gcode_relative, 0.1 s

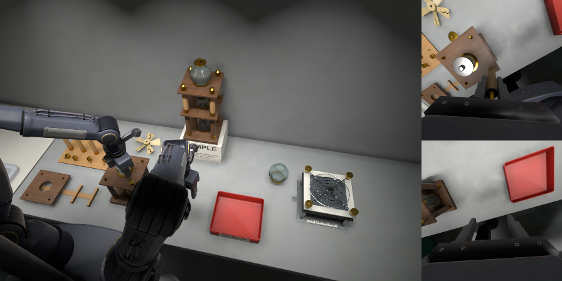R 328 -260 1051, 0 0 -100, -21 -98 0, 70. L 360 -32 1059, 0 1 -100, -61 -79 0, 21. Base. Camera -116 -468 1887, 63 15 -77, 21 -98 -2

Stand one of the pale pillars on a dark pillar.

T2 G91 G1 X-0.4 Y-0.1 Z-4.2 A0.0 B0.0 C0.0 S0.4
